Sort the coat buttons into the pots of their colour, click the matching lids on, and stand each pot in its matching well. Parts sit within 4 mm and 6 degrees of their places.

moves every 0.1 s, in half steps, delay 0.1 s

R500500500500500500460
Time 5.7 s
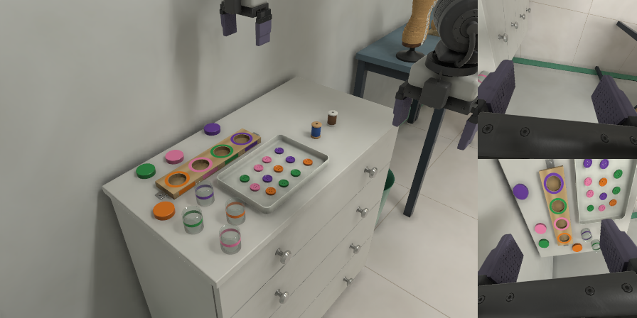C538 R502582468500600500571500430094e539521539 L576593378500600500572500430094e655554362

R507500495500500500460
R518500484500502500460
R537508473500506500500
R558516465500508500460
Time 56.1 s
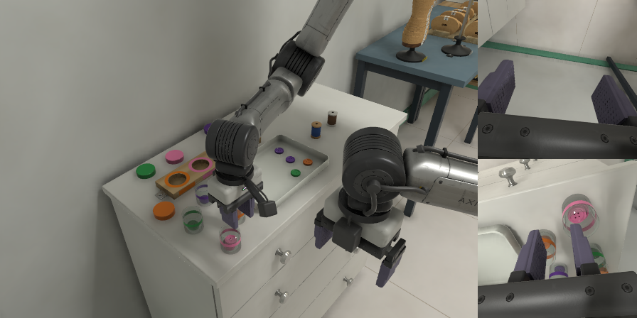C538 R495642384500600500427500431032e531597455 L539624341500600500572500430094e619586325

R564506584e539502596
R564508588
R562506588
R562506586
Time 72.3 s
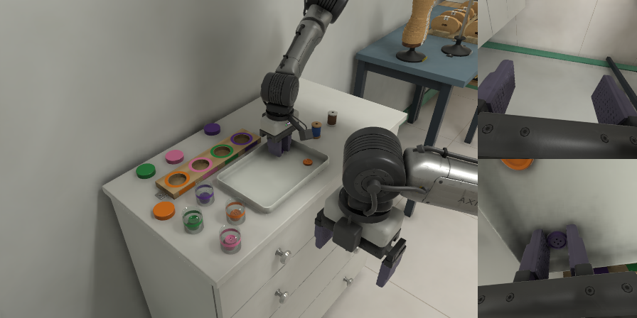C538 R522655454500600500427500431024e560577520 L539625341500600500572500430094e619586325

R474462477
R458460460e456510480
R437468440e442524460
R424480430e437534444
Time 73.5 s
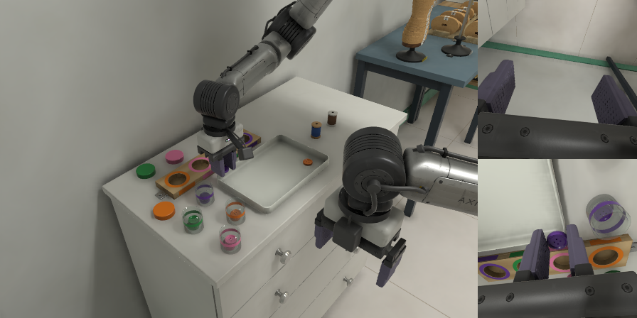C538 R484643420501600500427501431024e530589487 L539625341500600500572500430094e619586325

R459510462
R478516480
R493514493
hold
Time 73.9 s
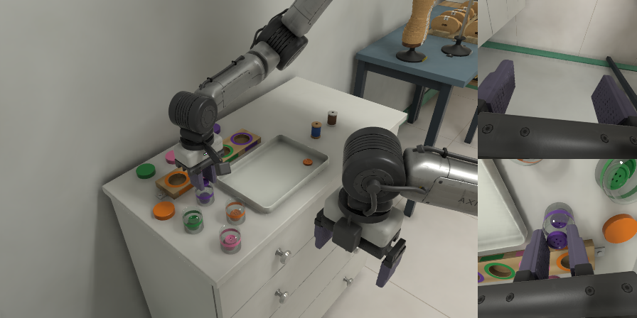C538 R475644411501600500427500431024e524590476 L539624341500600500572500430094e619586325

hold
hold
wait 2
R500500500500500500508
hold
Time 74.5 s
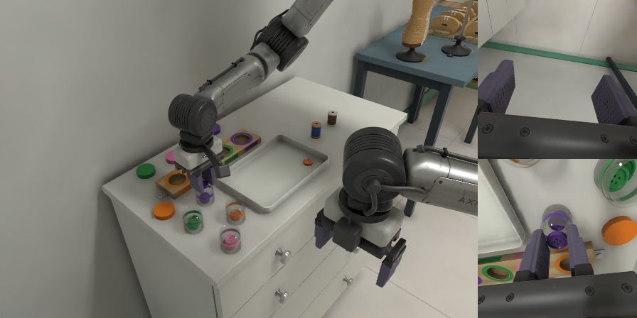C538 R474645411500600500427500431024e524590476 L539625341500600500572500430094e619586325

hold
hold
hold
hold
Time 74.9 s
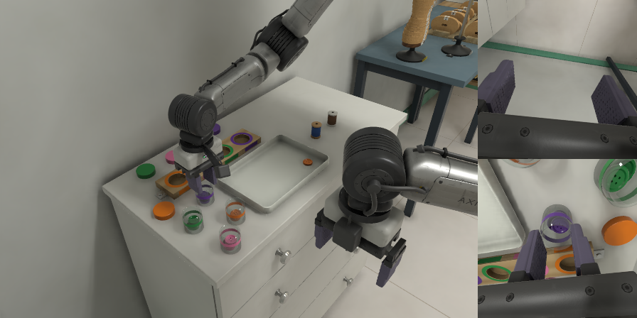C538 R474645411500600500427500431032e524590476 L539625341500600500572500430094e619586325

R506496503
R515488507
R536486518
R560490528
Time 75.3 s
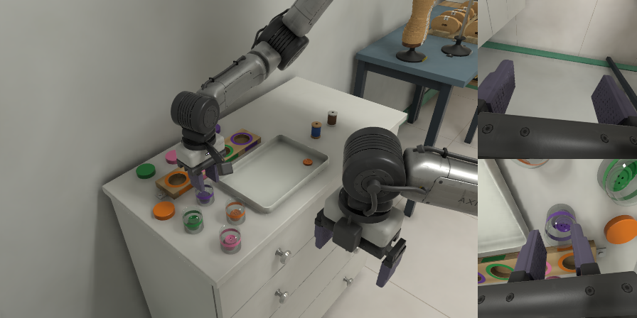C538 R477643412500600500427500431032e525590477 L539625341500600500572500430094e619586325

R581498538e542500564
R594504545e549496571
R600506548e557494572
R602508548500500500500e562492568
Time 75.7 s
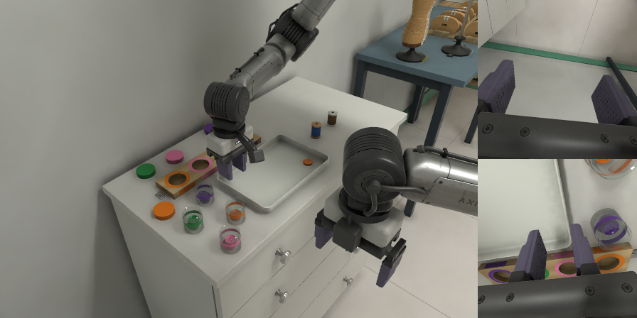C538 R494643420500600500427500431032e533590489 L539625341500600500572500430094e619586325

R602508546
R600506548
R600506548
R602506548
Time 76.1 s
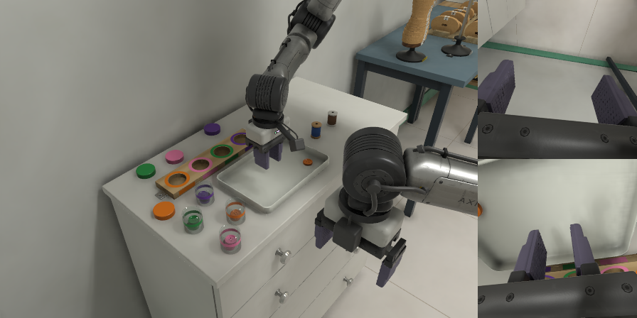C538 R515644430500600500427500431032e546587503 L539625341500600500572500430094e619586325

R596508543e559474552
R585510540
R565512530
R544516520
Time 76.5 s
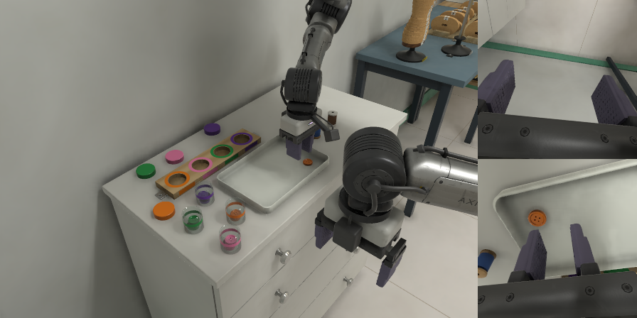C538 R534646439500600500427500431032e559582514 L539625341500600500572500430094e619586325

R523514508
R506508503
hold
hold
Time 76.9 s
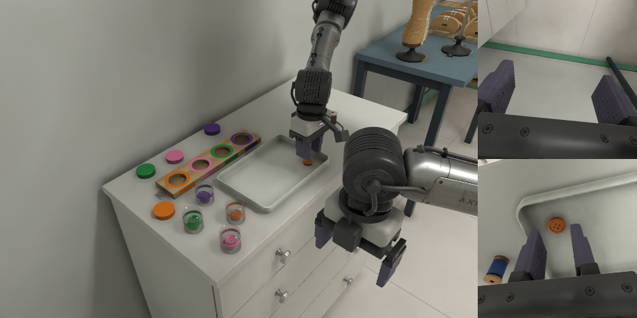C538 R539648441500600500427500431032e564581516 L539625341500600500572500430094e619586325

hold
R500516502
R502532502
R502536500
R502530498
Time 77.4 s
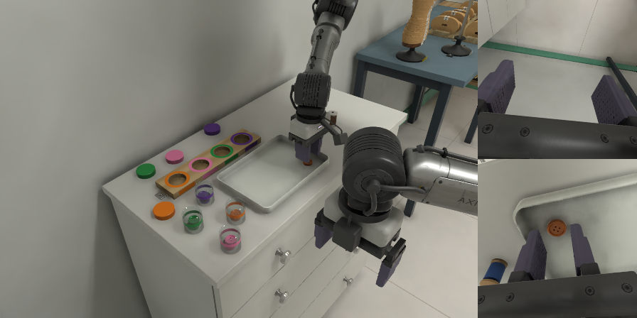C538 R539651441500600500427500431032e565582515 L539625341500600500572500430094e619586325

R500518500
R500508500
hold
R500500500500500500490
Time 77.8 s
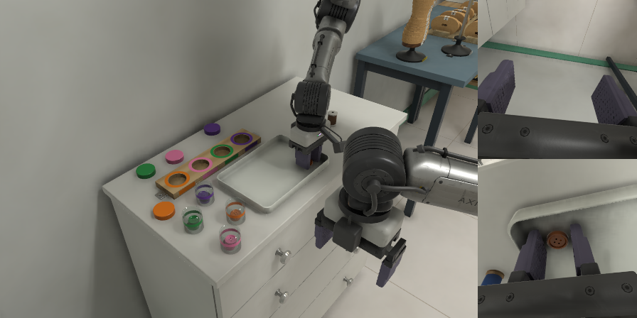C538 R539656441500600500427500431032e565583514 L539625341500600500572500430094e619586325

hold
hold
hold
R498496500
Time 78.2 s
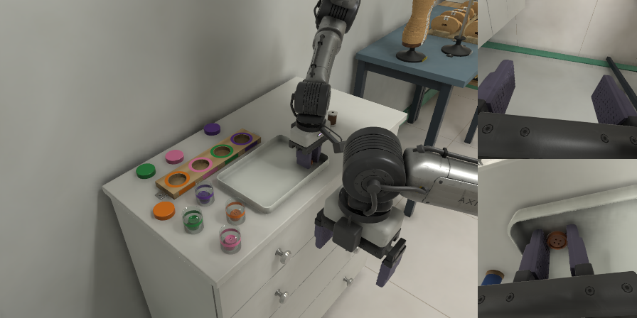C538 R539656441500600500427500431024e565583514 L539625341500600500572500430094e619586325

R496486498
R491472491e486496503
R476462476e473506489
R456460458e460518472
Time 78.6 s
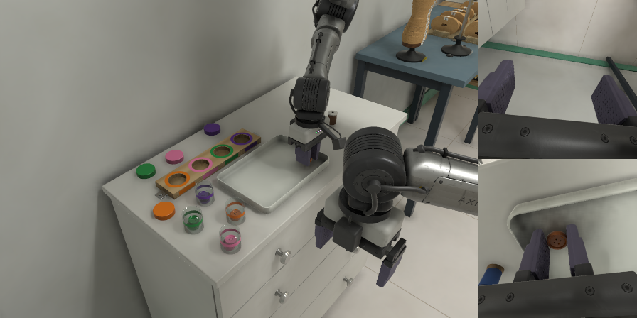C538 R537652440500600500427500431024e564583514 L539625341500600500572500430094e619586325

R438470438e453532449
R427480427e446538433
R423486422e443540424
R423488422e443534420
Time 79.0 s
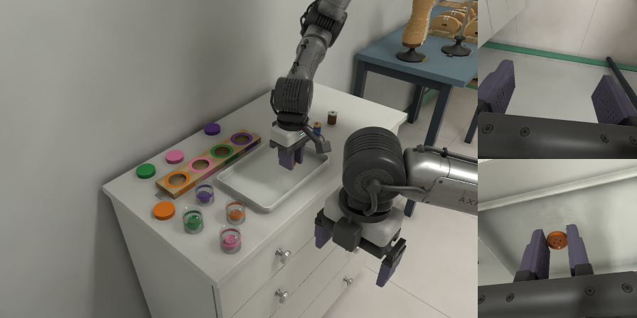C538 R524646427500600500427500431024e555588505 L539625341500600500572500430094e619586325

R423488424e444528418
R423488424e446520416
R423488424e446516416
R425488425e448510415
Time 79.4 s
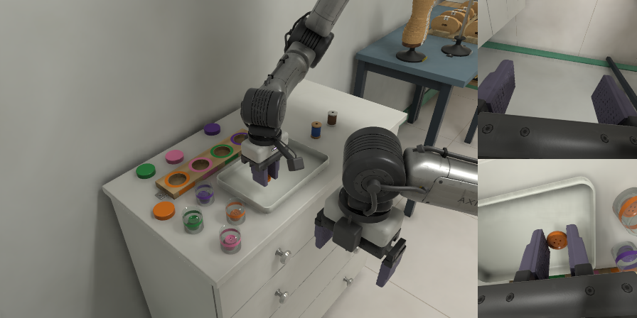C538 R508643411500600500428500431024e543594488 L539624341500600500572500430094e619586325

R430494431e453506421
R439500440e460500432
R460510460
R478516480
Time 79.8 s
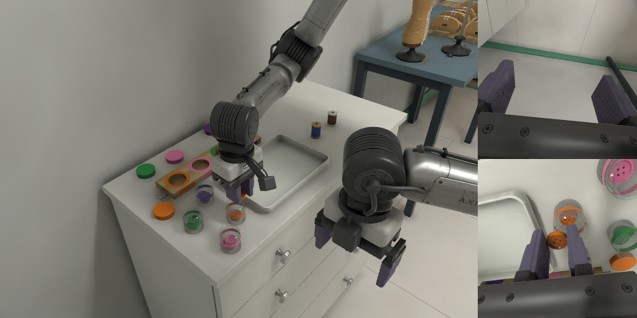C538 R494643397500600500428500431024e533596471 L539624341500600500572500430094e619586325

R493514493
hold
hold
hold
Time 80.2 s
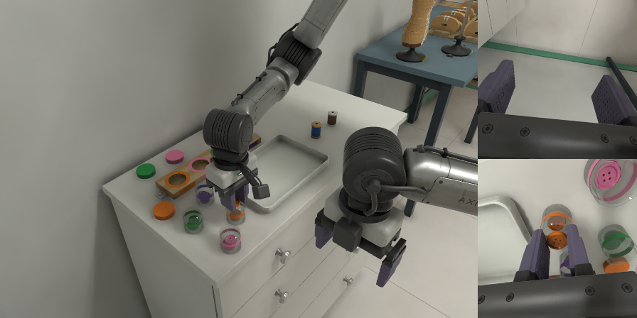C538 R492645395500600500427500431024e531596467 L539625341500600500572500430094e619586325

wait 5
R502500502500500500508
hold
R500500500
hold
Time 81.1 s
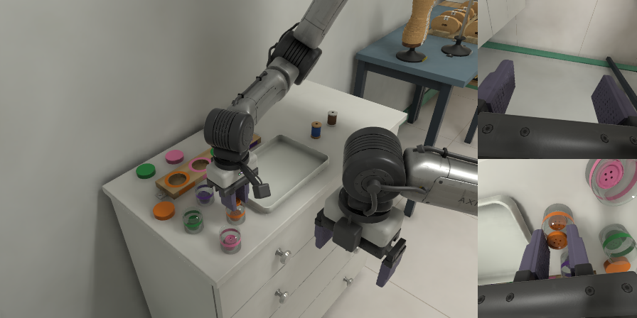C538 R493645396500600500427500431028e532596468 L539625341500600500572500430094e619586325

hold
hold
R499496506500500500528
R498488516
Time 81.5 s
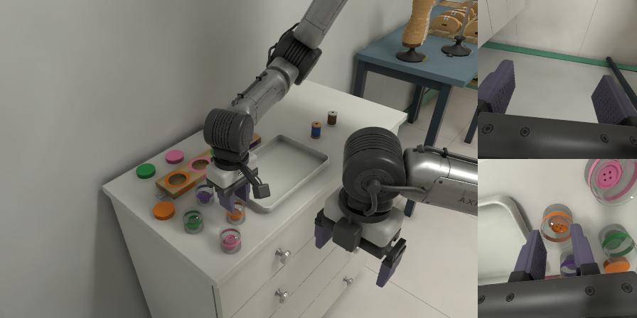C538 R492645396500600500427500431036e531596468 L539625341500600500572500430094e619586325

R492486537
R488490561
R484498585
R483504599
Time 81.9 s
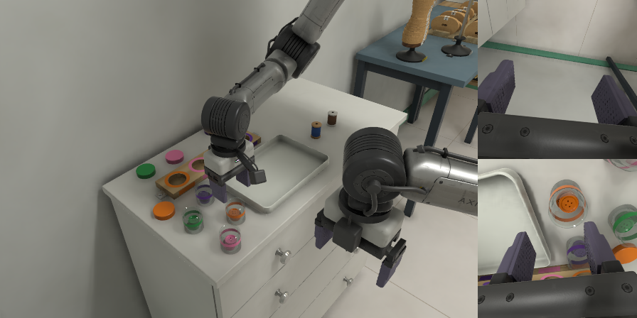C538 R491642405500600500428500431060e531594474 L539625341500600500572500430094e619586325

R482506605
R482506607
R480506605
R480506607e507458577
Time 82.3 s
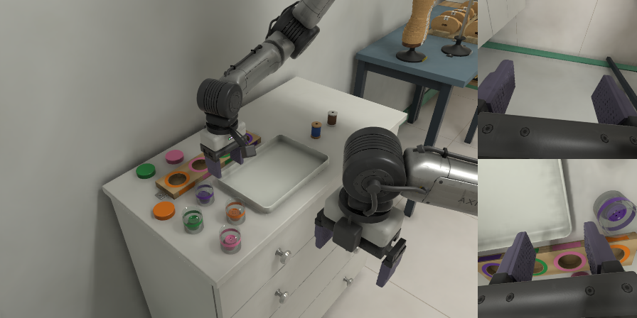C538 R487643427500600500427500431060e534589491 L539625341500600500572500430094e619586325

R480506607
R480506607
R482506605
R482506605
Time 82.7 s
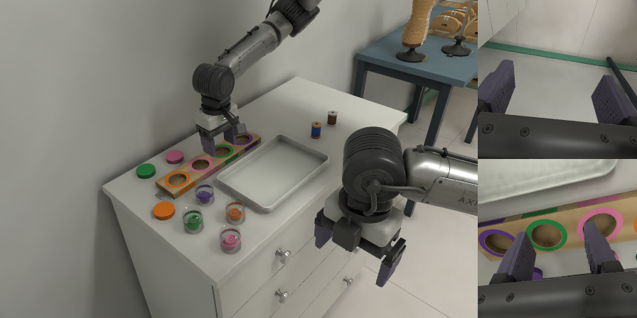C538 R483645449500600500427500431060e536580507 L539625341500600500572500430094e619586325

R482506605
R480506607
R482508601
R483508589
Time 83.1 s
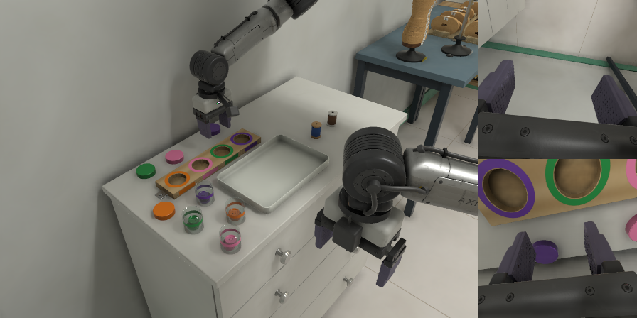C538 R479646471500600500427500431060e539572517 L539625341500600500572500430094e619586325

R488512567
R492516543
R496514522
hold
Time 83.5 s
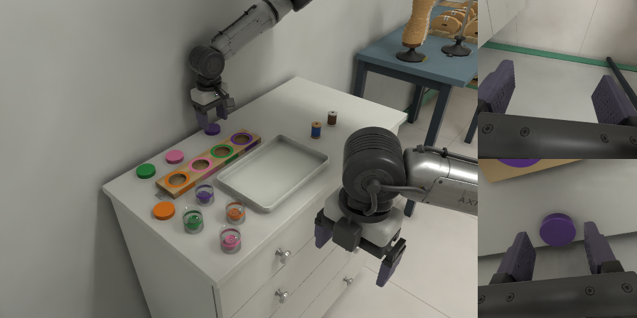C538 R476649484500600500427500431060e541568521 L539625341500600500572500430094e619586325

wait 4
R500500498
hold
hold
hold
R500516500
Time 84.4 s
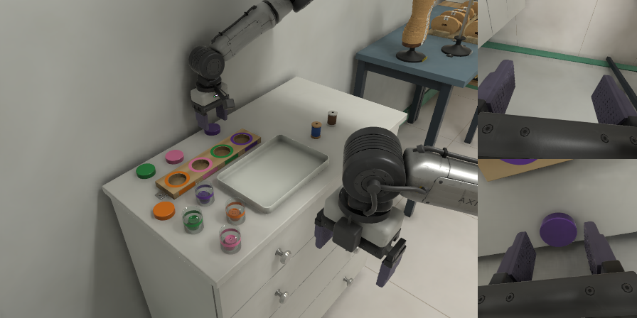C538 R476649484500600500427500431060e541568521 L539625341500600500572500430094e619586325

R500532500
R500538500
R500532500
R500518500
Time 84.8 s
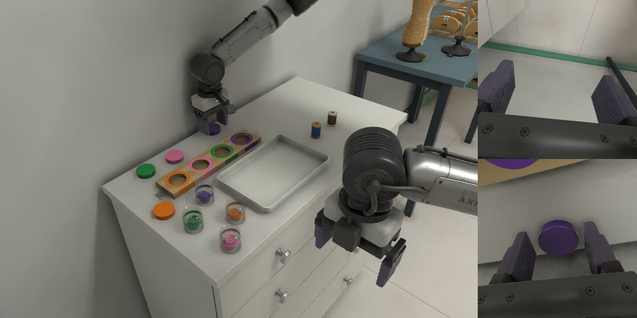C538 R476654484500600500427500431060e541571519 L539625341500600500572500430094e619586325

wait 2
R500500500500500500460
R500500500500500500460
R500500500500500500460
hold
